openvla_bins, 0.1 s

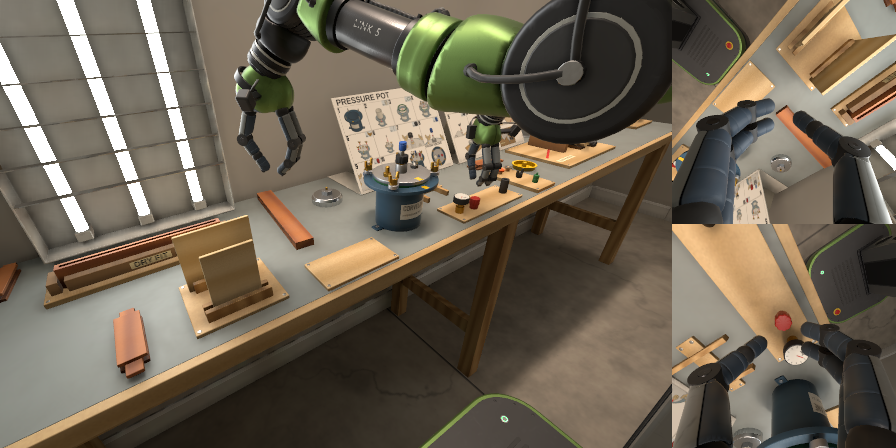R 370 -122 848, 5 90 43, 14 42 -90, 35, tips 0 -27 145, 12 26 147, -12 26 146. L -105 -104 557, 3 87 50, -97 -10 24, 19, tips 0 18 145, 12 -18 147, -12 -17 147. Base. Camera 428, -4 -87 -50

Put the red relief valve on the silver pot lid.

128 129 128 128 128 128 71 128 128 128 128 128 128 128 128 128 128 128 128 128 128 128 38 128 128 128 128 128 128 128 128 128 128 128 128
